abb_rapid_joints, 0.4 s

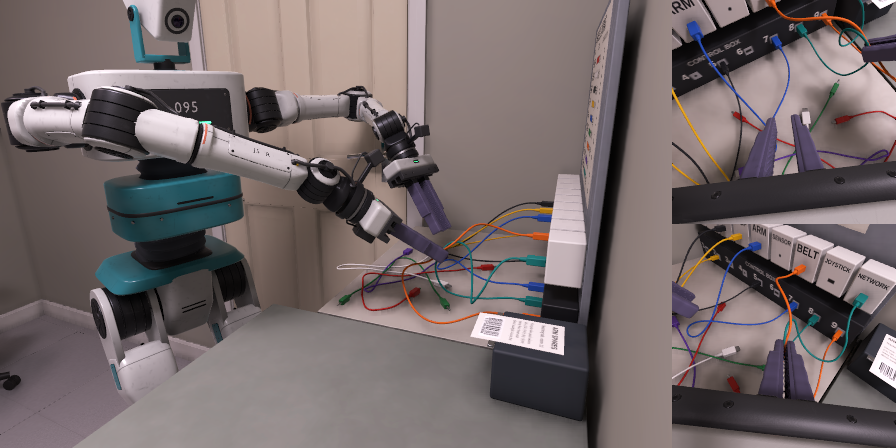R joints 91 -6 -114 68 56 -19 -127, 584 244 919, 47 68 -57, 82 -57 0, 4. L joints 111 87 -121 122 62 -54 45, 486 394 918, 57 0 -82, 0 -100 0, 22. Torso joints 352. Base. Camera 1013 -391 1193, -71 64 -27, 68 73 -4
T_ROB_R: MoveAbsJ [91.2,-6.2,-114.2,67.9,55.9,-19.3,-126.9], vmax, fine, tool0;
T_ROB_R: g_MoveTo 3.6;
T_ROB_L: MoveAbsJ [111.3,86.9,-121.4,122.2,61.5,-53.7,44.7], vmax, fine, tool0;
T_ROB_L: g_MoveTo 21.9;
Set_torso [352.0];
Set_base [0.0,0.0,0.0];

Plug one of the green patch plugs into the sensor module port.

T_ROB_R: MoveAbsJ [94.0,-4.3,-116.5,68.0,63.0,-16.4,-131.7], vmax, fine, tool0;
T_ROB_R: g_MoveTo 0.4;
T_ROB_L: MoveAbsJ [111.2,86.9,-121.1,122.2,61.6,-53.9,44.7], vmax, fine, tool0;
